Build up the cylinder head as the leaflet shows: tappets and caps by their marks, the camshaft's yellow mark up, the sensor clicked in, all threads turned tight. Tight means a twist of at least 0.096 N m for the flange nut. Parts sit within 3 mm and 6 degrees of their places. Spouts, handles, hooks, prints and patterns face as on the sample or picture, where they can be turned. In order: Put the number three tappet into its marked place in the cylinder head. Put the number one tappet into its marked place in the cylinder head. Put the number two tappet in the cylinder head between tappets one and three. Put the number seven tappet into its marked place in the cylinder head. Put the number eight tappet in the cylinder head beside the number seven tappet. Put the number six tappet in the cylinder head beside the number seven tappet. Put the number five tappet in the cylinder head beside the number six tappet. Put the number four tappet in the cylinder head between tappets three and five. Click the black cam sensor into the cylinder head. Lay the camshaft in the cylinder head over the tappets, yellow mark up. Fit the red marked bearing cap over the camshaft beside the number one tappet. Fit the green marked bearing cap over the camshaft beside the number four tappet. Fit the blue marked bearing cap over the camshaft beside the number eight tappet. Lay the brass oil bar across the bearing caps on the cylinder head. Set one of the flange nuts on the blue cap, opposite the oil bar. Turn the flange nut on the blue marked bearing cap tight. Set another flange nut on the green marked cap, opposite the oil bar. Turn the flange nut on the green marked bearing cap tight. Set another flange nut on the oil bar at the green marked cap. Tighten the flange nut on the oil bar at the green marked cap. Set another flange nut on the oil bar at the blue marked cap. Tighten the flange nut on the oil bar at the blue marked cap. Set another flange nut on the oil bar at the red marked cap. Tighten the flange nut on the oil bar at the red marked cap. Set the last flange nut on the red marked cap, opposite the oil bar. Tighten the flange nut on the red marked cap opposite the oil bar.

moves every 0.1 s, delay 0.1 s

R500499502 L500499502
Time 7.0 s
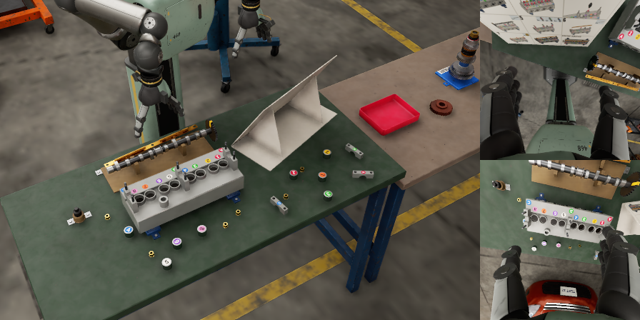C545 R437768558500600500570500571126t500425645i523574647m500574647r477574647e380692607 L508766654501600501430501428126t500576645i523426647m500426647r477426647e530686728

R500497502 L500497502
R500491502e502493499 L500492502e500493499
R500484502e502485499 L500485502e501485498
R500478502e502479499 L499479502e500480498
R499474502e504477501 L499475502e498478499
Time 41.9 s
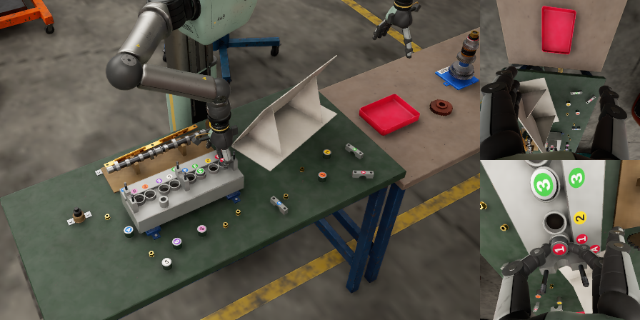C545 R483829576502600501461500592024t500477644i523584643m500519646r477584643e419723558 L637775668500600500552500415126t500576645i523426647m500426647r477426647e600685731

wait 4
R500500501
hold
hold
hold
Rt500506498i500502499m500490497r500502499
R499500501t500499500i500501500m500499500r500501500
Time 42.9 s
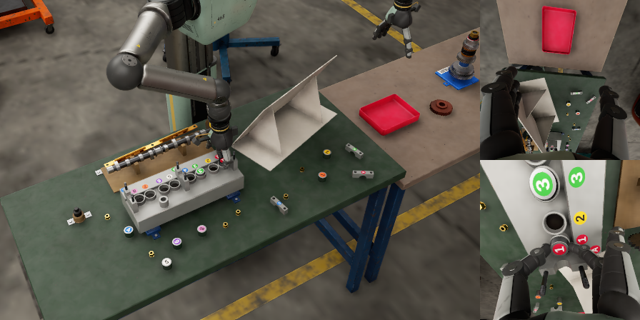C545 R483829576502600501461500592024t500477644i523584643m500519646r477584643e419723558 L637775668500600500552500415126t500576645i523426647m500426647r477426647e600685731

Rm500501500
hold
Rt500499500i500499500m500501500r500499500
Ri500501500m500501500r500501500
Rt500495500i500503498m500506500r500503498
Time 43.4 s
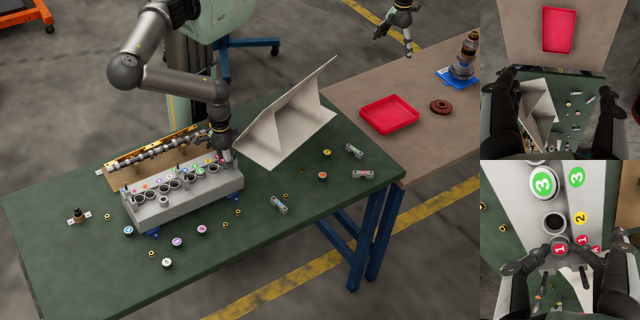C545 R483830576502600501461500592028t500476645i523584643m500521647r477584643e419723558 L637775668500600500552500415126t500576645i523426647m500426647r477426647e600685731

Rt500491500i500511493m500509500r500511493
Rt500490500i500514490m500510500r500514490
Rt500493500i500513490r500513490
Ri500509493r500509493
Rt500499500i500507494m500501500r500507494
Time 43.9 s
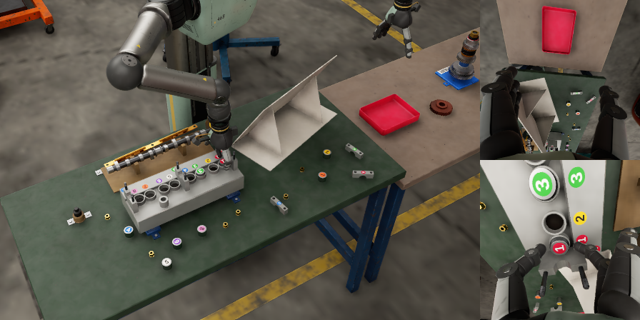C545 R483829576502600501461500592047t500467645i523596635m500531647r477596635e419723558 L637775668500600500552500415126t500576645i523426647m500426647r477426647e600685731

R500494501i500504497r500504497
R499484501i500503498r500503498
R502470499500501500500
R507456495500503500500
R518453488500506500500
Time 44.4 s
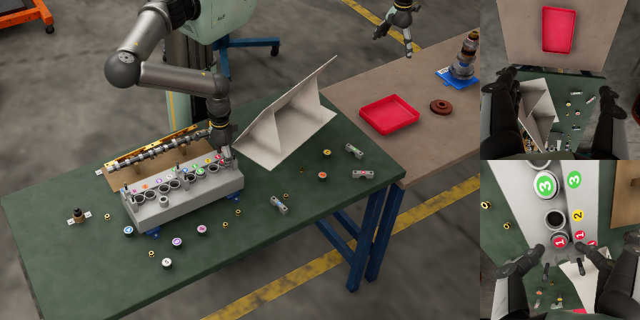C545 R484823575502600501461500592049t500466645i523601630m500532647r477601630e418721559 L637775668500600500552500415126t500576645i523426647m500426647r477426647e600685731

R531459478500508501500e526477497
R543471470501510501500e539479495
R551483467501511501500e550477497
R555493471500513500500e557483499
R557499479499514500500e558494501
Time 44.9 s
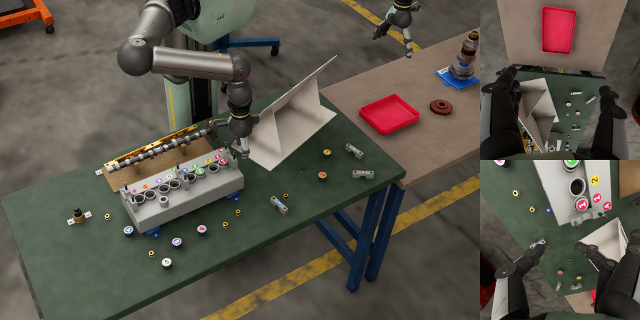C545 R502804562501600502477499597049t500466645i523602629m500532647r477602629e432709557 L637775668500600500552500415126t500576645i523426647m500426647r477426647e600685731

R558506495500514500500e562503504
R558513511500514500500e563509508
R554518524499515500500e559514511
R549522533499515500500e555518514
R544524539500515500500e551520517
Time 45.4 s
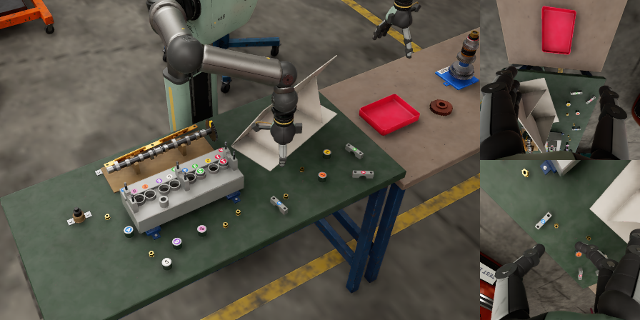C545 R534809561501600501505499600049t500466645i523602629m500532647r477602629e465710560 L637775668500600500552500415126t500576645i523426647m500426647r477426647e600685732

R540525543500515500500e547522519
R537525543500514500500e546522523
R537525544500513500500
R537525544500512499500
R537526544500511499500
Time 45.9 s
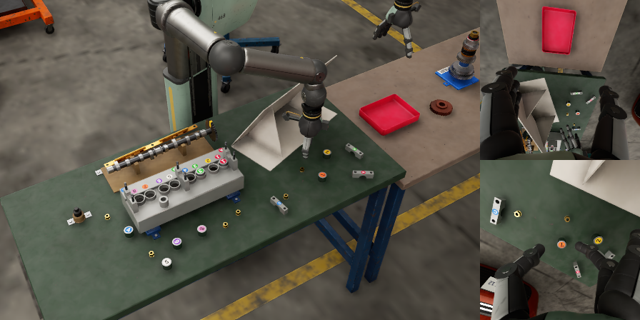C545 R558823584500600500531500595049t500466645i523602629m500532647r477602629e491722572 L637775668500600500552500415126t500576645i523426647m500426647r477426647e600685732

R536526542500510500500
R532527538500508500500
R523524528500505499500
R511519515500503499500
R504512506
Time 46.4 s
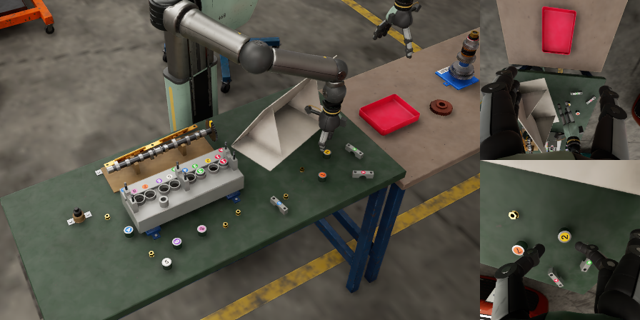C545 R577838605499600500547500588049t500466645i523602629m500532647r477602629e510735592 L638776669500600500552500415126t500576645i523426647m500426647r477426647e600685732

R500506502
hold
R498500500
hold
hold
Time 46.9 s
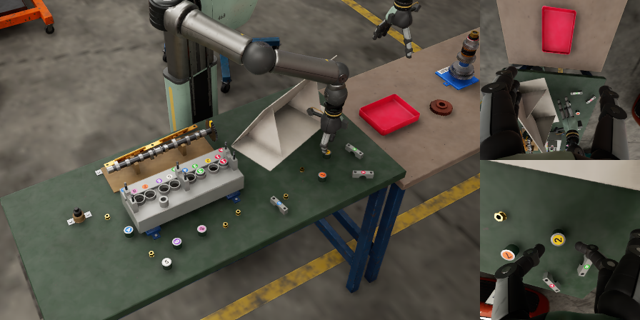C545 R579841606500600500548500588049t500466645i523602629m500532647r477602629e512738595 L637775668500600500552500415126t500576645i523426647m500426647r477426647e600685731

hold
hold
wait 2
R497498499
hold
hold
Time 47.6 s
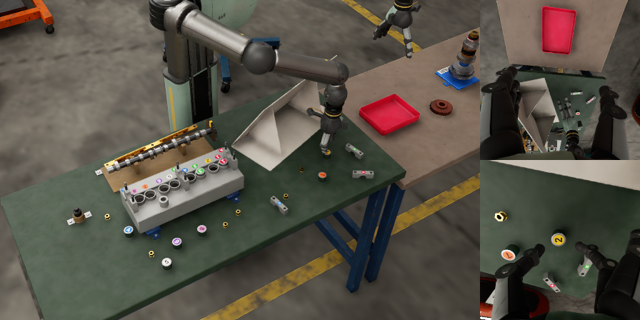C545 R578841606500600500548500588049t500466645i523602629m500532647r477602629e512738595 L637775668500600500552500415126t500576645i523426647m500426647r477426647e600685732

R498500500
R497504499500499500500t500503500m500496500
R497510498500498500500t500505500m500495500
R498516498m500495500
R499518499t500505500m500495500
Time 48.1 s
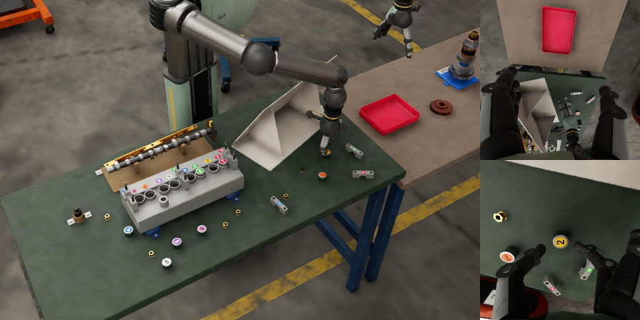C545 R578845605500600500546500589043t500468645i523602629m500529647r477602629e512739595 L637775668500600500552500415126t500576645i523426647m500426647r477426647e600685732

R498512500t500505500m500495500
R498505500t500505500m500495500
Rt500505500m500495500
Rt500505500m500495500
Rt500504500m500495500
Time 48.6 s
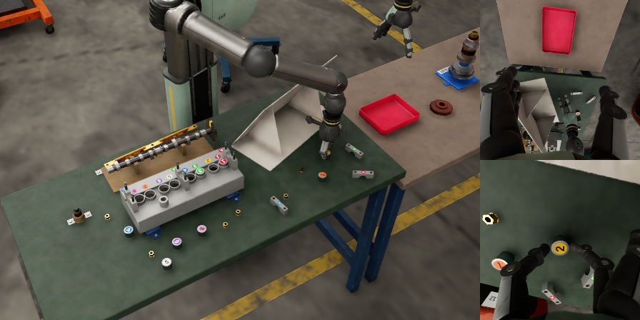C545 R578849605500600500546500589030t500475645i523602629m500522647r477602629e512743597 L637775668500600500552500415126t500576645i523426647m500426647r477426647e600685732

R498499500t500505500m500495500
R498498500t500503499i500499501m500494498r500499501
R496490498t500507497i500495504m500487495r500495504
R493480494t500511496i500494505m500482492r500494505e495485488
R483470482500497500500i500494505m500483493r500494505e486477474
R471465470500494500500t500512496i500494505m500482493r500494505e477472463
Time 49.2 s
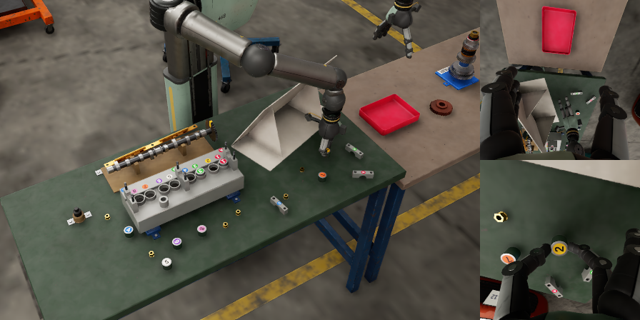C545 R576844603500600500546500589024t500477645i523598633m500519646r477598633e511740594 L637776668500600500552500415126t500576645i523426647m500426647r477426647e600685732

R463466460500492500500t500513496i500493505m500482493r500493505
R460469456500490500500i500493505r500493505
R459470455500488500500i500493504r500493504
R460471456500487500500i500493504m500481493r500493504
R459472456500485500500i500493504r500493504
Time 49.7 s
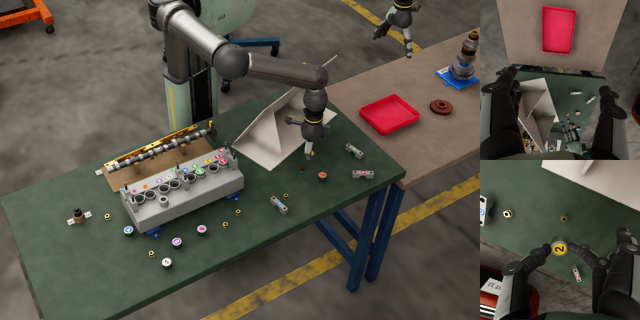C545 R556826581501600500528500596024t500477645i523588640m500519646r477588640e492725572 L637775668500600500552500415126t500576645i523426647m500426647r477426647e600685732

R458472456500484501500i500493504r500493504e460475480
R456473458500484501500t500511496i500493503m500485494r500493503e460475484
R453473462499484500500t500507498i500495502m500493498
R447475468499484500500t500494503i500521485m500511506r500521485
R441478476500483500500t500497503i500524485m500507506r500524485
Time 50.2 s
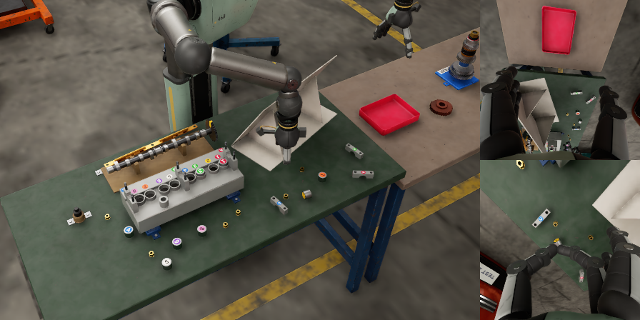C545 R532812558500600500498500600000t500488641i523579644m500502641r477579644e466712561 L637775668500600500552500415126t500576645i523426647m500426647r477426647e600685732

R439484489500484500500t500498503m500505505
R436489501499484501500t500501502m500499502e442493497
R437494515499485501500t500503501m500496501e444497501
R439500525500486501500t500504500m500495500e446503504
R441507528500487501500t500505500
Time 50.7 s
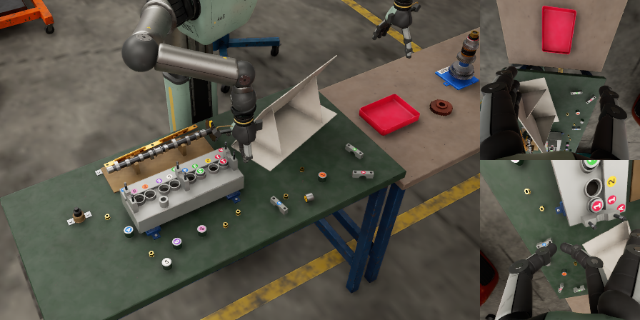C545 R498806559500600499469501595003t500486645i523602629m500507647r477603629e432707558 L637775668500600500552500415126t500576645i523426647m500426647r477426647e600685732

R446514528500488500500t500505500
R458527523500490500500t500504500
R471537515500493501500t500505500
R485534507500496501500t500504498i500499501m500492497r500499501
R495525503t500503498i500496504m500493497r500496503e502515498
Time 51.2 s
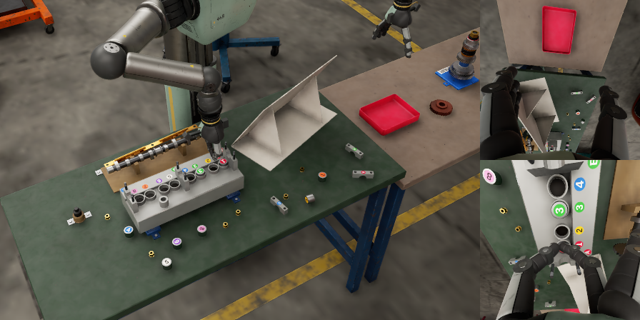C545 R475819570500600500451500587000t500491645i523603629m500506647r477603629e410716561 L637775668500600500552500415126t500576645i523426647m500426647r477426647e600685731

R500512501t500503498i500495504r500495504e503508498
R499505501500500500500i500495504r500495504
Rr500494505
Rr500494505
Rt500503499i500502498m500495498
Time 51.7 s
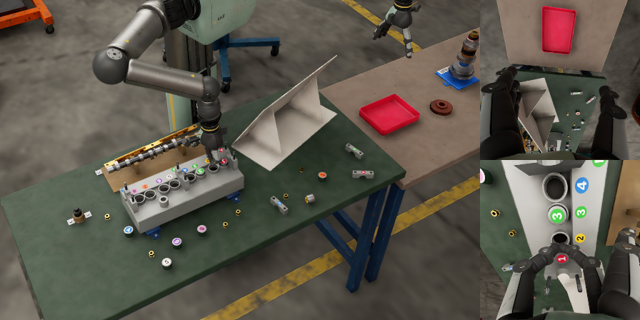C545 R475824571500600500450500587000t500491645i523594637m500505647r477596635e410720561 L637775668500600500552500415126t500576645i523426647m500426647r477426647e600685731

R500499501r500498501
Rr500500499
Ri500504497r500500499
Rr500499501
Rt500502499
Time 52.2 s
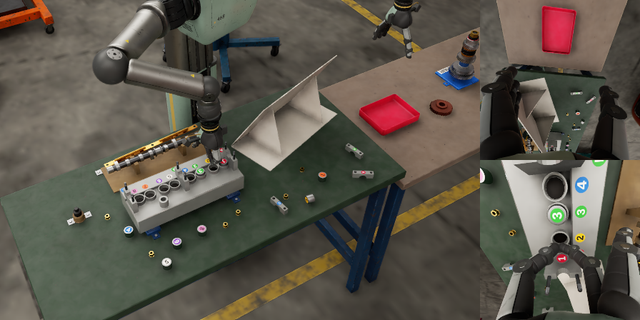C545 R475824571500600500450500587000t500491645i523592638m500505647r477592637e410720561 L637775668500600500552500415126t500576645i523426647m500426647r477426647e600685731

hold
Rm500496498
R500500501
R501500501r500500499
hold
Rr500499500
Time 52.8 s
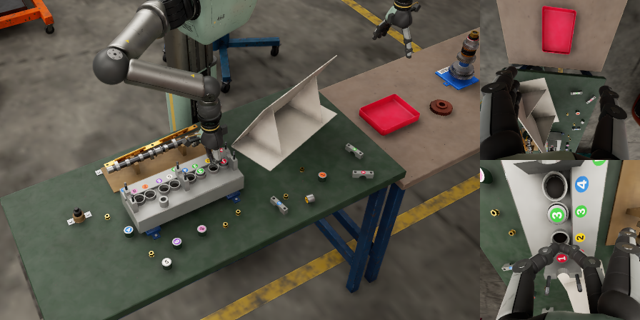C545 R475825571500600500450500587000t500490645i523594636m500505647r477591638e410720561 L637775668500600500552500415126t500576645i523426647m500426647r477426647e600685731

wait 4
Rt500502498r500501500
hold
hold
R501490501t500500499i500503498m500499498
R505479500t500491501i500504497m500510501r500504497
R518467497t500480501i500507494m500523501r500509493
R532461494t500477501i500505496m500527501r500511491
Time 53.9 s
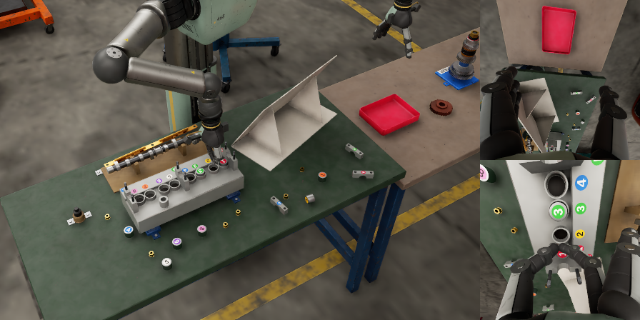C545 R476820571500600500450500587000t500488644i523596635m500506646r477592638e410719561 L637775668500600500552500415126t500576645i523426647m500426647r477426647e600685731

R543465492500501500500t500483500i500504496m500520500
R550474491501502500500i500504496e548479493
R556490489501503500500m500503500e559484495
R558506488500503500500i500502498
R558519488500503500500
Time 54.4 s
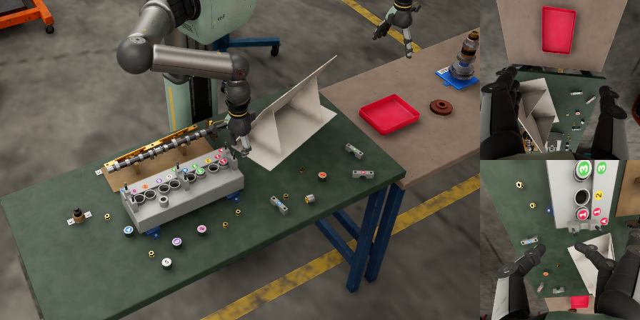C545 R500806565500600500453500588047t500467645i523602630m500532647r477602629e432709557 L637775668500600500552500415126t500576645i523426647m500426647r477426647e600686731

R556526488500503499500t500501500
R553532489499503499500t500501500
R552535489499503499500
R552536489e560524517
R551537489500502499500
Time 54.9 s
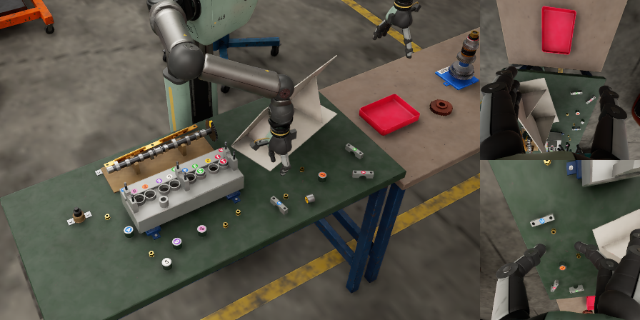C545 R532820558499600501458499591047t500467645i523602629m500532647r477603629e465716559 L637775668500600500552500415126t500576645i523426647m500426647r477426647e600686732

R547538489499502499500
R540537490499502499500
R525530493
R511521496
R502511497
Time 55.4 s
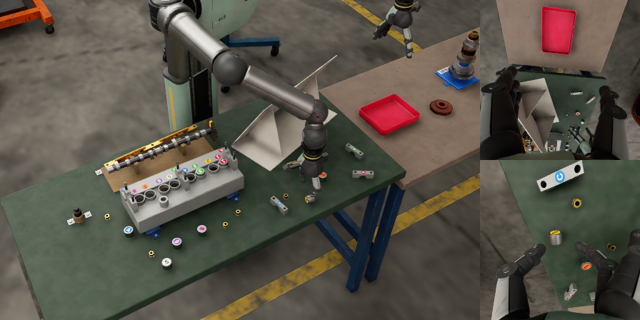C545 R556839553500600501461499592047t500467645i523602629m500532647r477603629e492732572 L638776668500600500552500415126t500576645i523426647m500426647r477426647e600686732

R498505499
hold
hold
hold
hold
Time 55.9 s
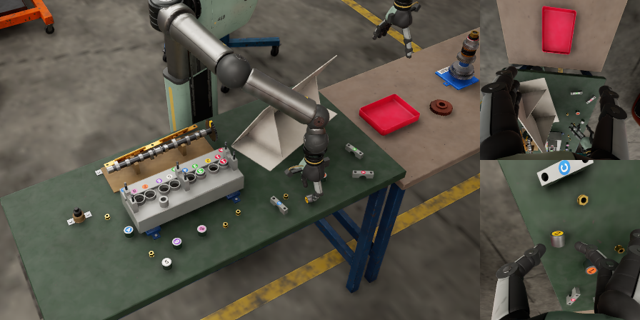C545 R557843552500600500461500592047t500467645i523602629m500532647r477603629e494735574 L637775668500600500552500415126t500576645i523426647m500426647r477426647e600686732

hold
R498499500
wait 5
R497499500
hold
hold
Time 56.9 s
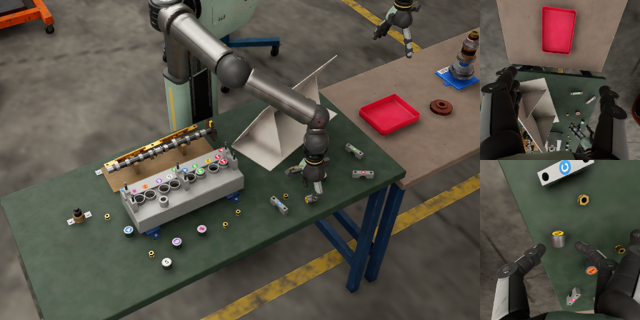C545 R557843552500600500461500592047t500467645i523602629m500532647r477603629e493735574 L637775668500600500552500415126t500576645i523426647m500426647r477426647e600686732

hold
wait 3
R498507500
R498515499
R497519499
R498517500
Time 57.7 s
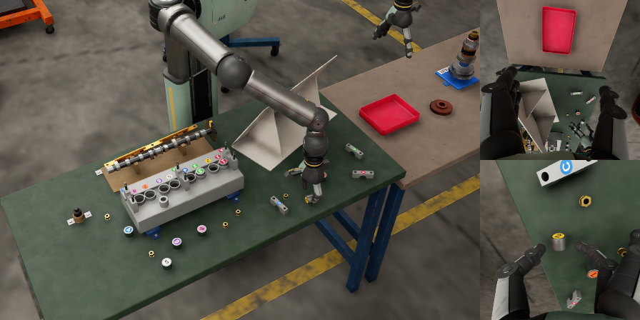C545 R557846552500600500461500592047t500467645i523602629m500532647r477603629e494737575 L637775668500600500552500415126t500576645i523426647m500426647r477426647e600686732

R498510501500500500500
hold
hold
hold
Rt500502500m500497499
Rt500505500m500494499
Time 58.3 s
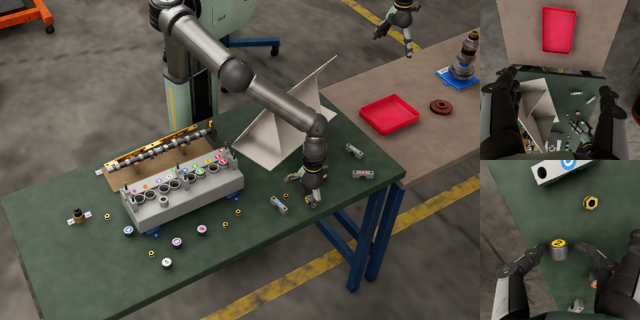C545 R556851552500600500461500592047t500467645i523602629m500532647r477603629e495741577 L637775668500600500552500415126t500576645i523426647m500426647r477426647e600686732

hold
Rt500505500m500495500
Rt500505500m500496500
Rt500505500m500496500
Rt500505500m500496500
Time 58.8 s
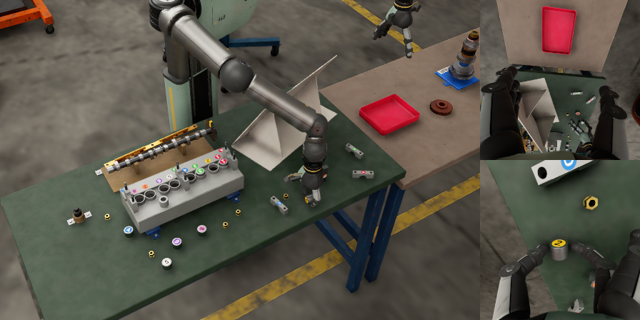C545 R556851552500600500461500592034t500473645i523602629m500525646r477603629e495741577 L637775668500600500552500415126t500576645i523426647m500426647r477426647e600686732

Rt500505500m500496500
Rt500505500m500496500
Rt500501500m500499500
Rt500504499i500497503m500493498r500497503
Rt500505498i500494505m500491497r500494505
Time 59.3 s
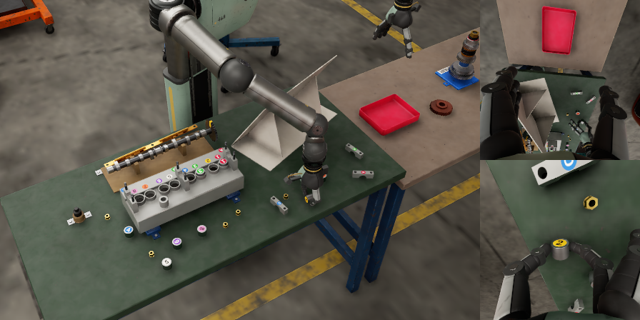C545 R556851552500600500461500592027t500477645i523602629m500522647r477603629e495741577 L637775668500600500552500415126t500576645i523426647m500426647r477426647e600686732

Rt500506498i500494505m500490497r500494505
Ri500494505m500491498r500494505
Ri500494505r500494505
Ri500493505r500493505
Ri500493505r500493505
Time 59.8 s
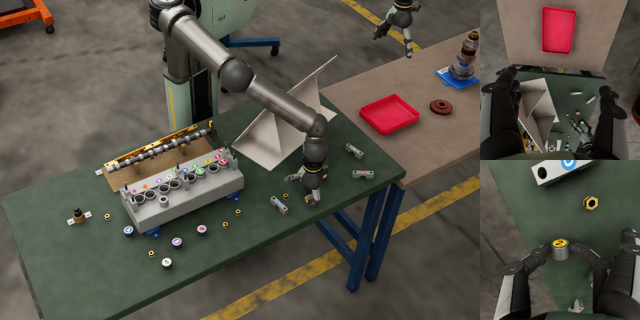C545 R556851552500600500461500592025t500478645i523594636m500521647r477594636e495741577 L637775668500600500552500415126t500576645i523426647m500426647r477426647e600686732

R498498501
R499490501i500496503r500495503
R500481502500501500500
R502480504500503500500i500499500
R502484505500507500500i500502499r500497501
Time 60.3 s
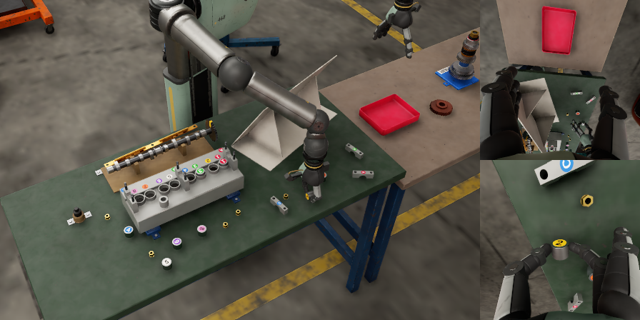C545 R557846552500600500462500593025t500478645i523588641m500521647r477586641e495738576 L637775668500600500552500415126t500576645i523426647m500426647r477426647e600686732

R503488505500518500500
R503491504500529500500i500499500r500497501
R502493505501539500500i500501499r500498501
R502492505501546500500
R502492505501548501500
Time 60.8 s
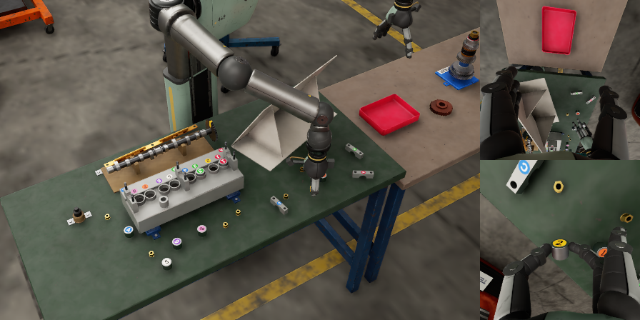C545 R560841555500600500512500599025t500478645i523586642m500521647r477583643e494737575 L637775668500600500552500415126t500576645i523426647m500426647r477426647e600686732

R503493504501549501500
R503494505500549500500
R502494506500548500500
R502494505501548500500e506499505
R503495506501549500500e509495506
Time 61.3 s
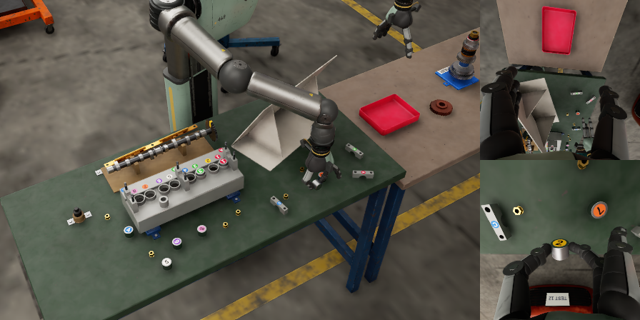C545 R562838557500600500586500551025t500478645i523586642m500521647r477582643e495741576 L637775668500600500552500415126t500576645i523426647m500426647r477426647e600686732

R504495506500549500500e509497507
R504496507500548500500e509501508
R504498507501548500500e509501509
R504500506501546500500e510503510
R503503505500538500500e509507510
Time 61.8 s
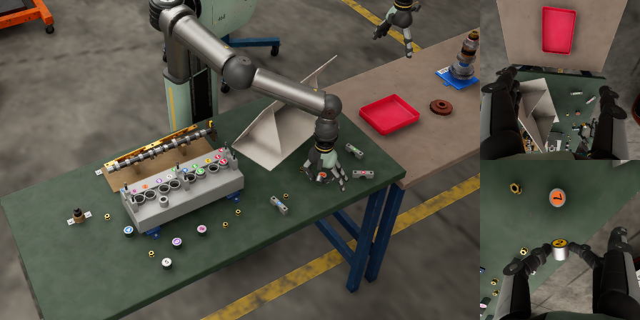C545 R565837560500600500593500462025t500478645i523586642m500521647r477582643e498740579 L637775668500600500552500415126t500576645i523426647m500426647r477426647e600685732

R500506504500529500500e507508508
R499508503500517500500
R498509501501507499500
R498507500503502496500
R497503499505501493500
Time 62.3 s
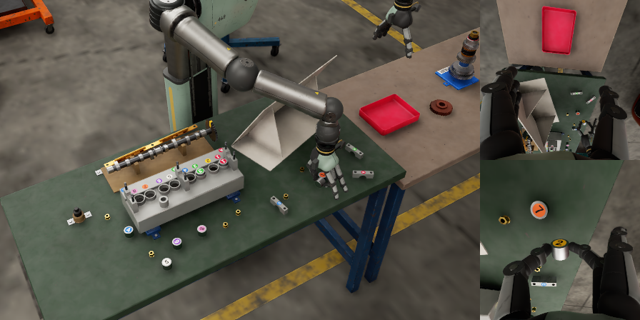C545 R567841562501600501572500431025t500478645i523586642m500521647r477582643e500743581 L637775668500600500552500415126t500576645i523426647m500426647r477426647e600686732

R496502499508501488500
R495502499512501483500
R495503498515502480500
R496504498516502479500
R496504498516502479500
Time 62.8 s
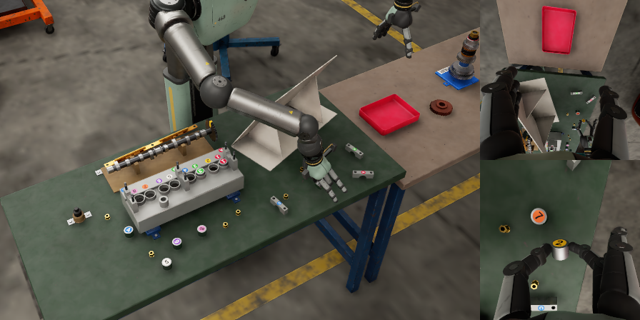C545 R566843562528594520569495428025t500478645i523586642m500521647r477582643e481749569 L637775668500600500552500415126t500576645i523426647m500426647r477426647e600686732

R497504499516502479500
R497505499517501479500
R496506499517501479500
R496507498516502480500
R497506499514501482500
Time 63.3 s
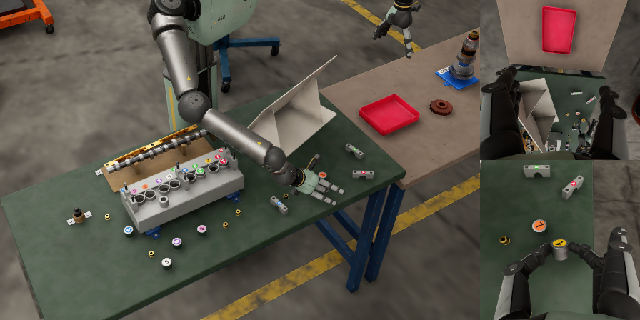C545 R566846561561566544564492424025t500478645i523586642m500521647r477582643e464762567 L637775668500600500552500415126t500576645i523426647m500426647r477426647e600686732

R498504500511501486500
R498503501507501491500
R498504502504500495500
R498505501
R499507501
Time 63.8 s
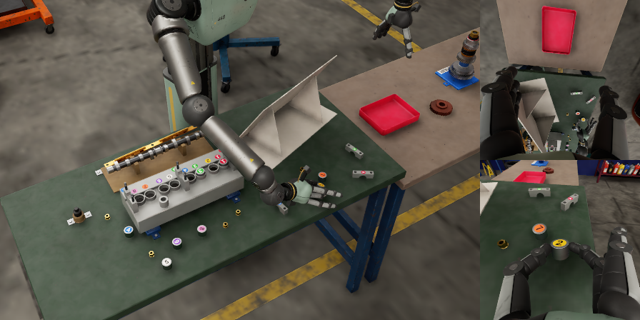C545 R566849561572546552562491422025t500478645i523586642m500521647r477582643e466770572 L637775668500600500552500415126t500576645i523426647m500426647r477426647e600686732

R499506501
R499503502
hold
R498499501
hold
Rt500504499i500504498m500493498
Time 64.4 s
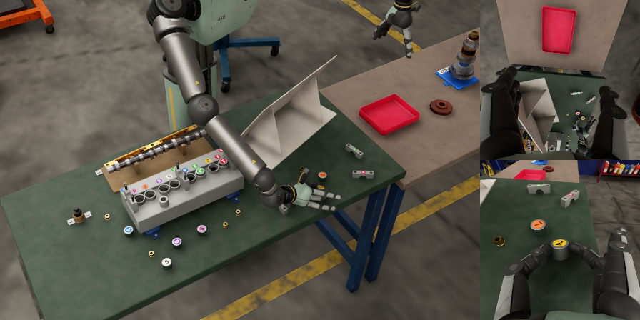C545 R566851561572546552562491422025t500478645i523586642m500521647r477582643e470771574 L637775668500600500552500415126t500576645i523426647m500426647r477426647e600686732

Rt500501499i500501499m500498499
Rt500499500i500499500m500501500
Ri500498501
Rt500499500m500501500
Rt500499500i500501500m500501500
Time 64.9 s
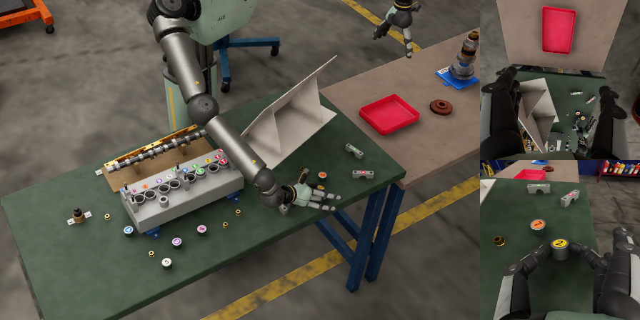C545 R566851561572546552562491422028t500477645i523586641m500522647r477582643e470771574 L637775668500600500552500415126t500576645i523426647m500426647r477426647e600686732

Rt500496500m500503500r500501499
Rt500494500i500505497m500506500r500508496
Rt500493500i500508494m500507500r500514492
Ri500510493r500515490
Ri500506495r500511492
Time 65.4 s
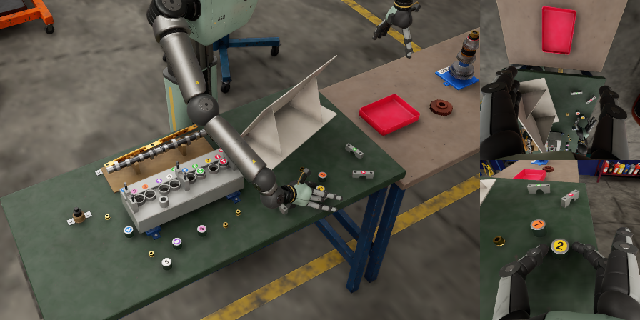C545 R566851561572546552562491422040t500471645i523591639m500528647r477592637e470771574 L637775668500600500552500415126t500576645i523426647m500426647r477426647e600686732

Ri500505496r500507494
Ri500504497r500505496
Ri500505496r500502498
Rr500503497
Ri500504497
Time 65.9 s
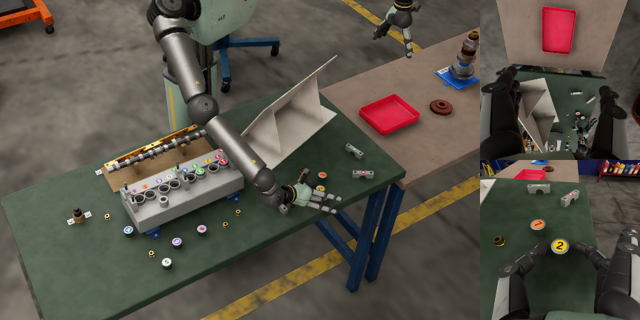C545 R566851561572546552562491422044t500469645i523596635m500530647r477601631e470771574 L637775668500600500552500415126t500576645i523426647m500426647r477426647e600686732

Ri500504497r500503497
hold
Ri500504496
hold
Ri500504496
Ri500502498
hold
R498499502
Ri500502498
hold
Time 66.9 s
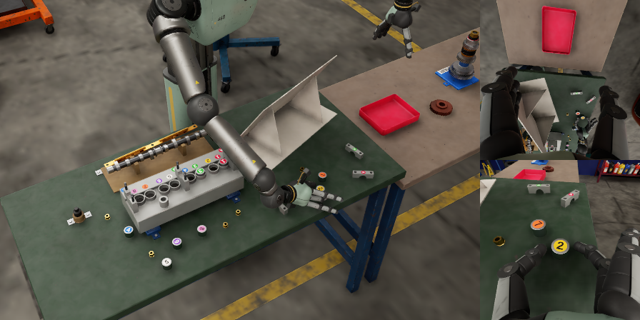C545 R566851561572546552562491422044t500469645i523597634m500530647r477600631e470771574 L637775668500600500552500415126t500576645i523426647m500426647r477426647e600686732

R499498502
hold
hold
R498489501
R498479501
R498475501
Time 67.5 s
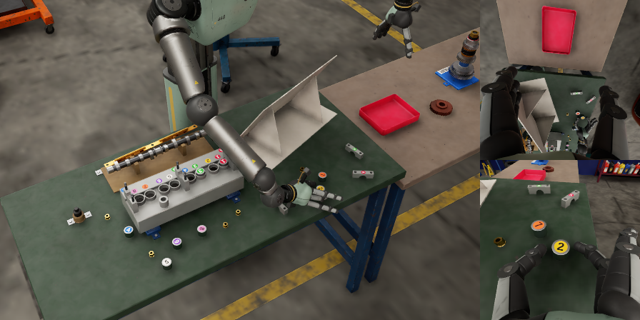C545 R566850561572547552562491422044t500469645i523595635m500530647r477600631e468770573 L637775668500600500552500415126t500576645i523426647m500426647r477426647e600686732

R498477502499500501500
R499485501497500504500
R500493501494499507500e498487493
R501496502488499513500e504482490
R501497503484498519500e512476492
